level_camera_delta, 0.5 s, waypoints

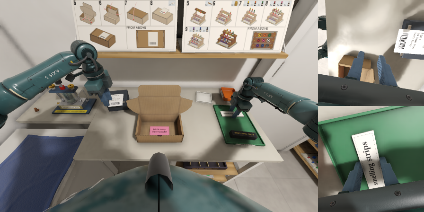R 430 527 451, 0 100 0, -2 0 -100, 35. L -226 359 381, 6 100 -2, 1 2 100, 28. Base. Head 0 46. Camera 544, 0 72 70, 100 0 0

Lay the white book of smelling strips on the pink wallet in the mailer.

R466457456500500500498 L500501501 B500500500 E500500
